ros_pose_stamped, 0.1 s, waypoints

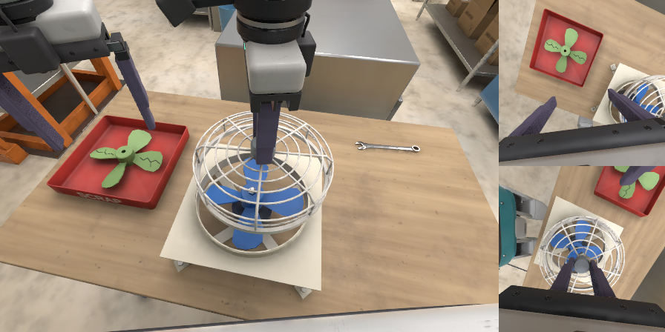R 381 -41 228, 1 0 -100, 100 1 1, 39. L 421 206 237, 0 0 -100, 26 -97 0, 128. Base. Head -4 53. Camera 144 -5 491, 60 -4 -80, -7 -100 0
right_pose: {position: {x: 0.3814, y: -0.0411, z: 0.2278}, orientation: {x: 0.705, y: 0.709, z: 0.001, w: 0.003}}
right_gripper: {position: 0.0385}
left_pose: {position: {x: 0.4212, y: 0.2063, z: 0.2372}, orientation: {x: 0.991, y: 0.132, z: 0.002, w: 0.001}}
left_gripper: {position: 0.1276}
base: {forward: 0.0000, left: 0.0000, turn_left: 0.000}
head: {pan: -0.067, tilt: 0.927}

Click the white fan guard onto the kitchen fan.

right_pose: {position: {x: 0.3590, y: -0.0247, z: 0.1890}, orientation: {x: 0.700, y: 0.714, z: 0.000, w: 0.001}}
right_gripper: {position: 0.0235}
left_pose: {position: {x: 0.4212, y: 0.2063, z: 0.2369}, orientation: {x: 0.991, y: 0.132, z: 0.003, w: -0.003}}
head: {pan: -0.053, tilt: 0.923}
